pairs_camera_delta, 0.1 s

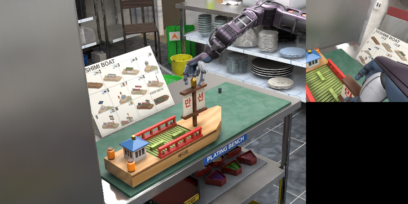R 147 -71 1535, -11 99 6, -90 -12 43, 25, tips 13 14 104, 13 65 106, 5 37 62, -9 34 56, -18 34 49. Base. Camera 1673, -7 -91 -42

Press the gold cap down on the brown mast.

position x=+0 y=+4 z=+2 grip=+1 thumb thumb_x=+0 thumb_y=+0 thumb_z=-1 index index_x=+0 index_y=+0 index_z=-1 middle middle_x=+0 middle_y=+0 middle_z=+0 ring ring_x=+0 ring_y=+0 ring_z=+0 little little_x=+0 little_y=+0 little_z=+0
